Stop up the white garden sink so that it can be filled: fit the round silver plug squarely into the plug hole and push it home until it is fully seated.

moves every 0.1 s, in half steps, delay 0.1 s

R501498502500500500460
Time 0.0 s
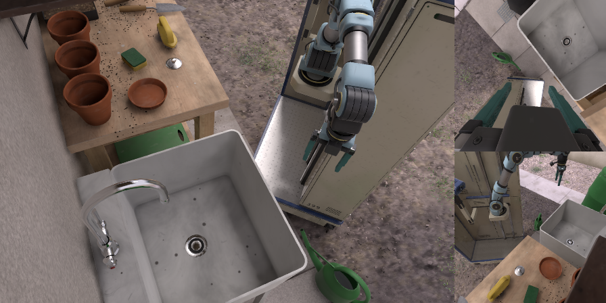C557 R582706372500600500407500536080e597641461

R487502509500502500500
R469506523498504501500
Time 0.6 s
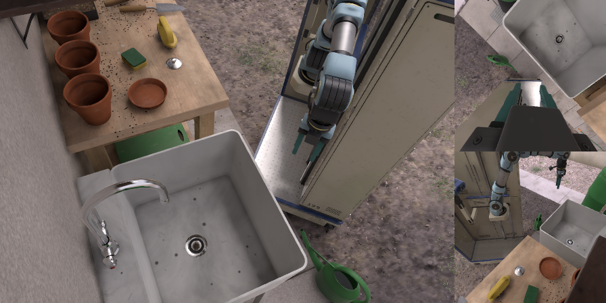C557 R569708381497600498409499542040e596638468

R413514568496512505500
R416514568496512505500
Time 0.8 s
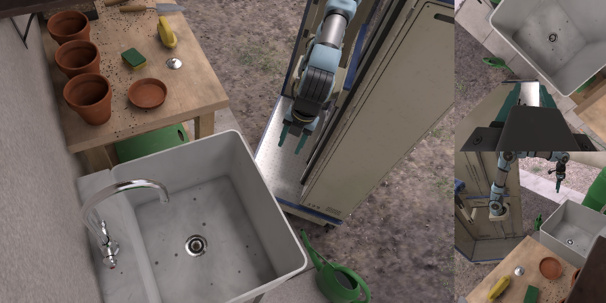C557 R560710388496600496411498546040e595636473

R417516570496514505500
R421516573497514504500
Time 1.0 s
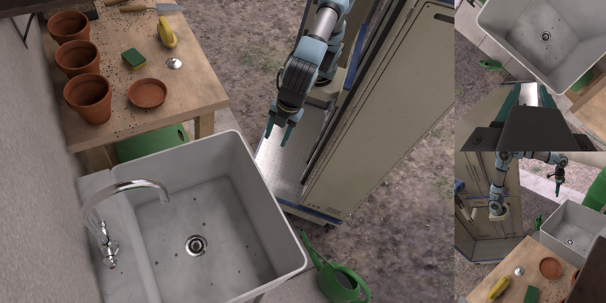C557 R548713398494600494414498552040e594633480

R422516575497512504500
R423516576496512505500
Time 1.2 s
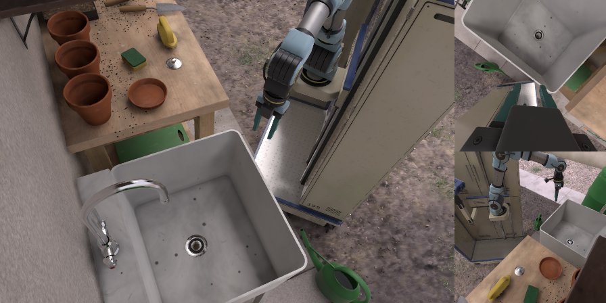C557 R542714404493600494416497555040e594633482

R423514578496514505500
R426514579496514505500
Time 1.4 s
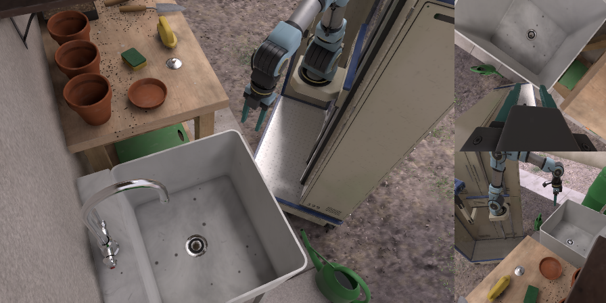C557 R533716412491599492419497559040e594632486

R430514582496512505500
R431516583496512505500
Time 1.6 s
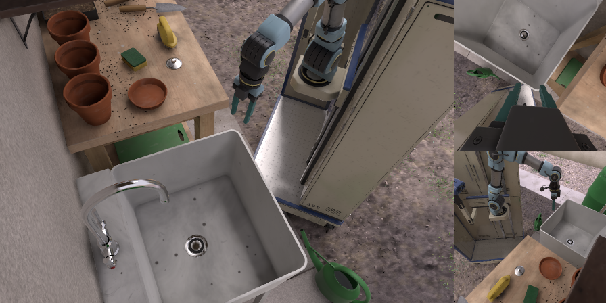C557 R525717421489599491422497563040e593631489

R433516583496512505500
R434516586496514505500
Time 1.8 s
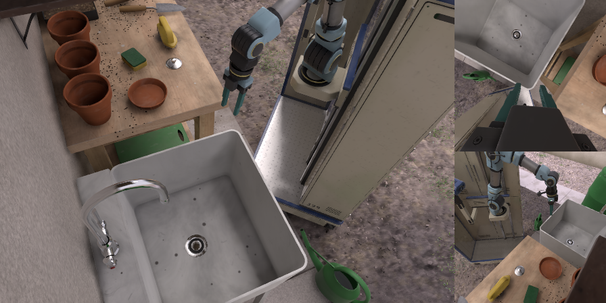C557 R516720432487599490426497567040e593631493

R436514590497514506500
R438514589497512506500
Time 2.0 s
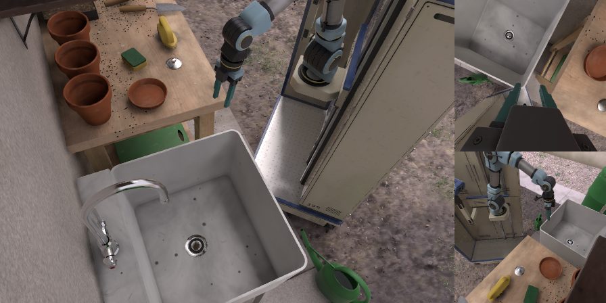C557 R511721440485598489429497570040e592631494

R439516590496512505500
R443516590497514504500
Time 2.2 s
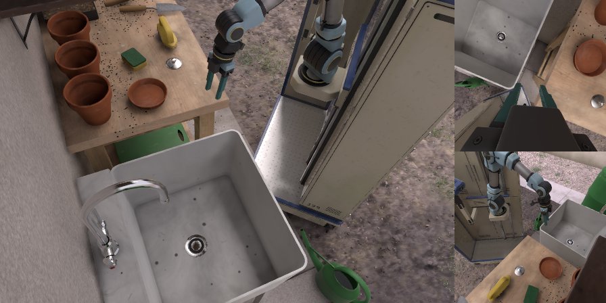C557 R502723452482598488433497574040e591631497

R445514594497514504500
R446516596496512505500
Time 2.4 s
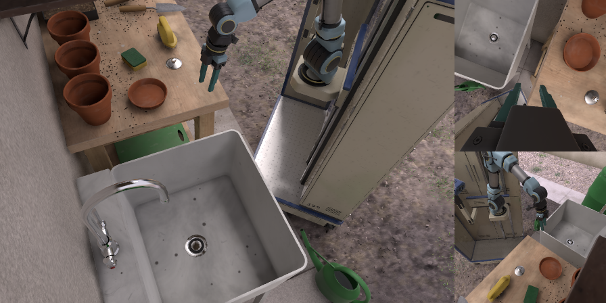C557 R498725459481597488436497577040e590631497

R449516597496512505500
R452514597496514505500
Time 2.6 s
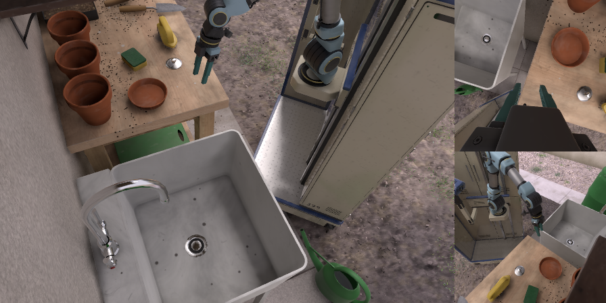C557 R492727470479597487440498580040e588631498

R454514598496514505500
R454516598496512505500
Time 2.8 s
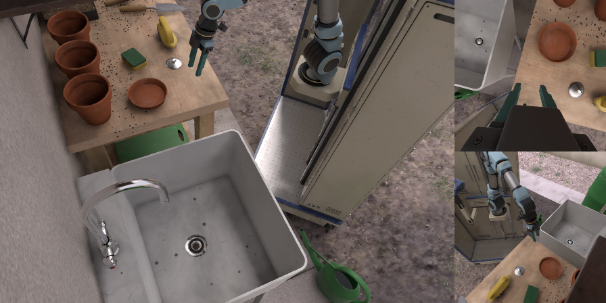C557 R486729483476596486445498583040e584632501

R458516601496512505500
R462516601497514506500
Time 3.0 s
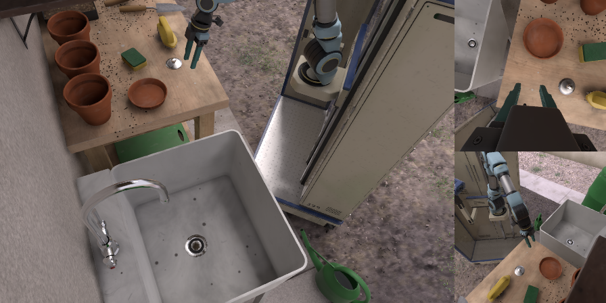C557 R482730491475596486448499585040e582632501

R462514601497514506500
R465516602496514505500
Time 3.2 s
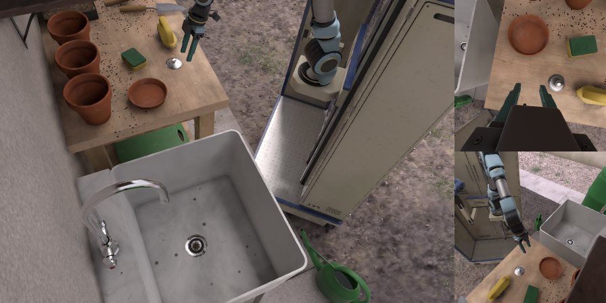C557 R477733505472595486453499588040e577634504

R468522594497512504500
R471530578499508503500
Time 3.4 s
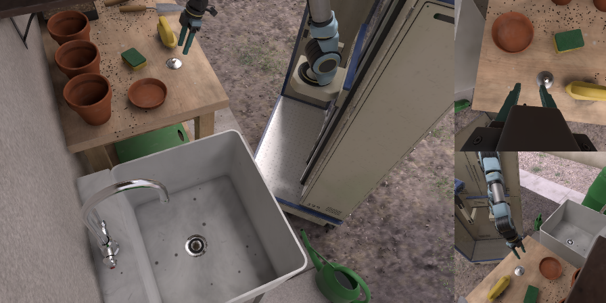C557 R474735516470594486457500591040e573635507

R473536552
R478540527
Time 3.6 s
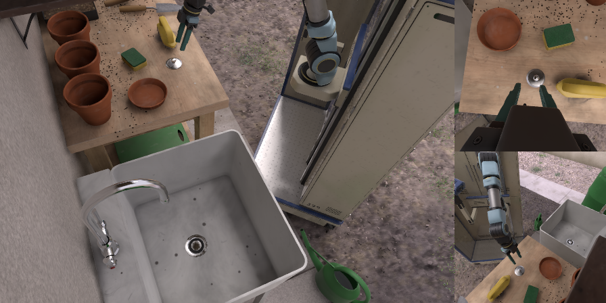C557 R471739522469594486459500591040e568637509

R487532509
R495518503
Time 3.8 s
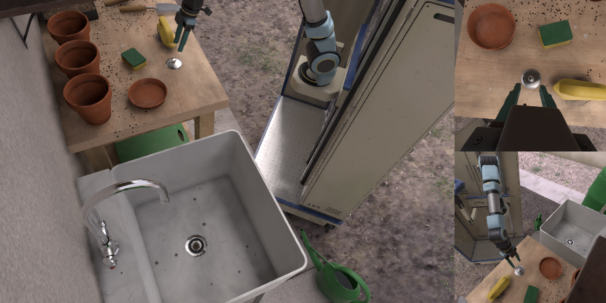C557 R469743523469594486459500591040e565639509

R497506499
hold
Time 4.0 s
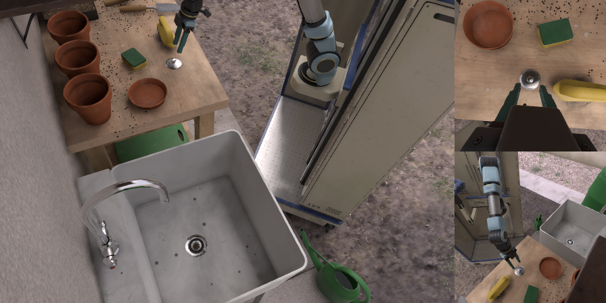C557 R469744523469594486459500591040e564639509

hold
hold
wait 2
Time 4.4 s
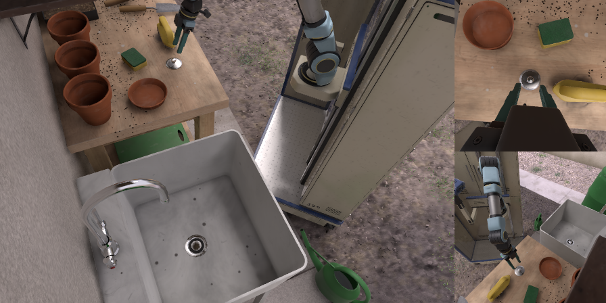C557 R469744523469594486459500591040e564639509

R502496499
hold
hold
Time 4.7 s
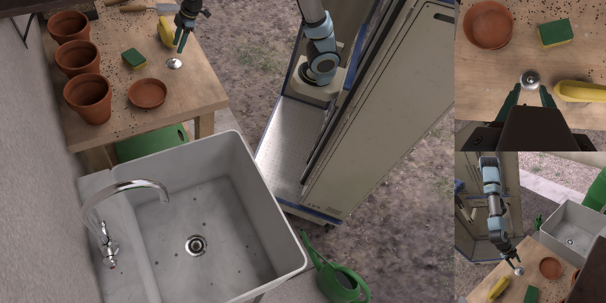C557 R469744523469594486459500591040e564639509

R500502500
R495516498
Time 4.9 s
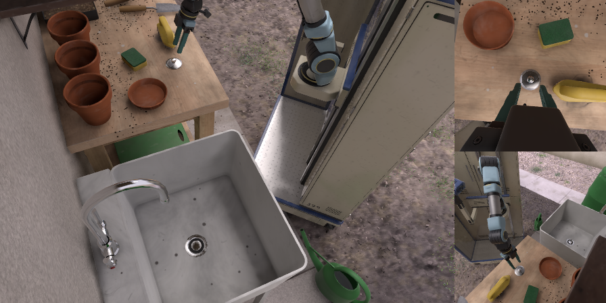C557 R469744523469594486459500591040e564639509

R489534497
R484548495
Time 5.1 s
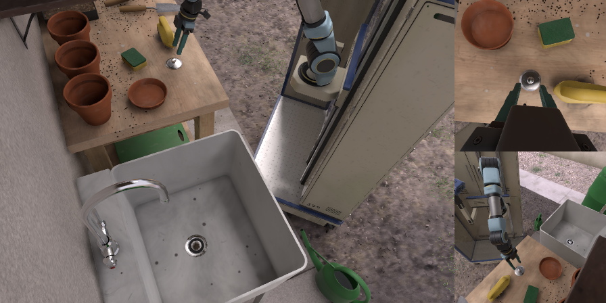C557 R467748522469594486459500591040e562641509

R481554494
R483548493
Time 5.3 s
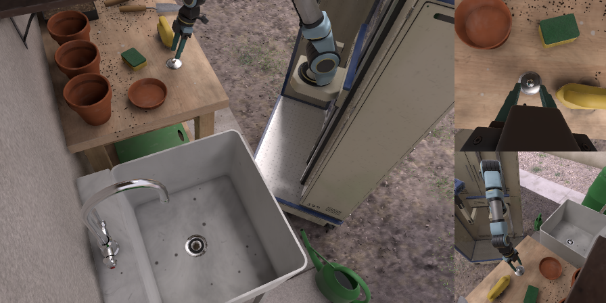C557 R466752522469594486459500591040e560642509

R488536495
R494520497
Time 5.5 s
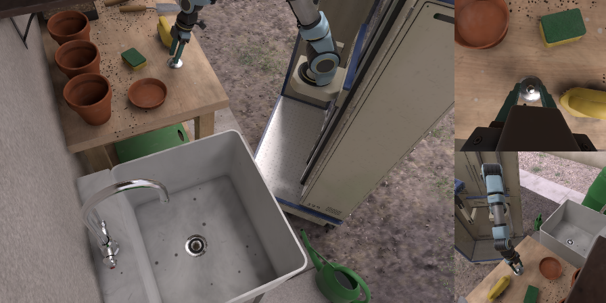C557 R464758521469594486459500591040e554645510

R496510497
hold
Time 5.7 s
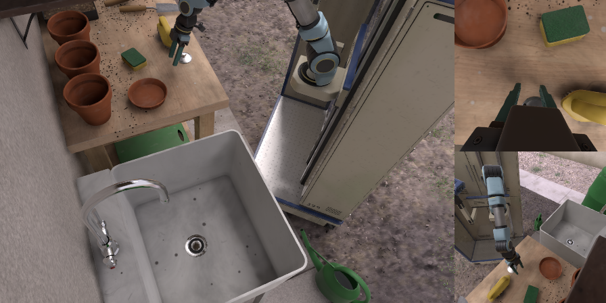C557 R463759521469594486459500591040e553646510

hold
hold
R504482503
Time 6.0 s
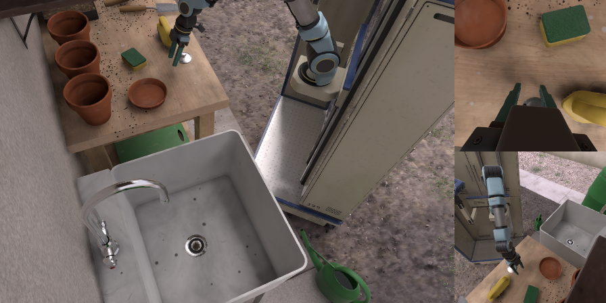C557 R463760521469594486459500591040e553646510

R508464507
R522460520
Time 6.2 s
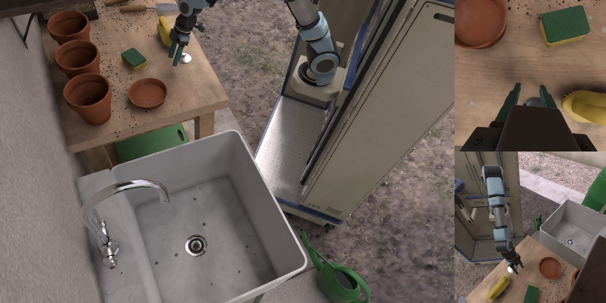C557 R463758521469594486459500591040e554645510

R537470532
R543492539
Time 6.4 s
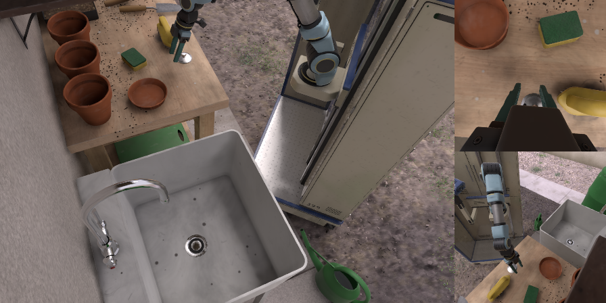C557 R465754523469594486459500591040e557643510

R538518534
R523532522
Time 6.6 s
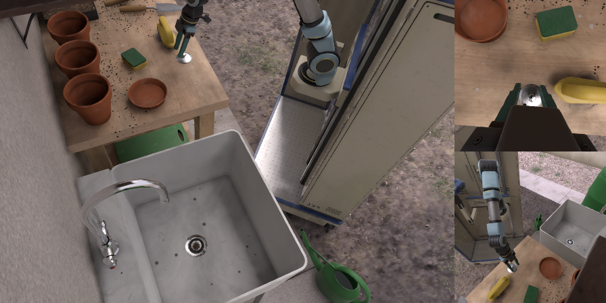C557 R470753527469594486459500591040e561641512

R510532511
R504522503
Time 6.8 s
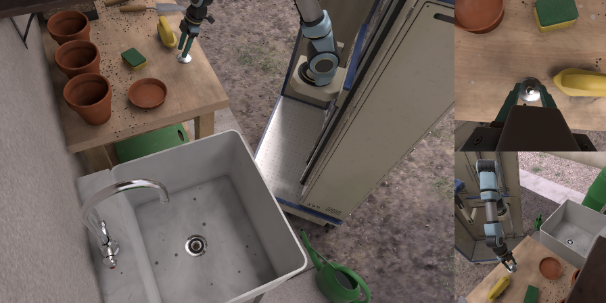C557 R473756529469594486459500591040e561641514

R502510499
hold
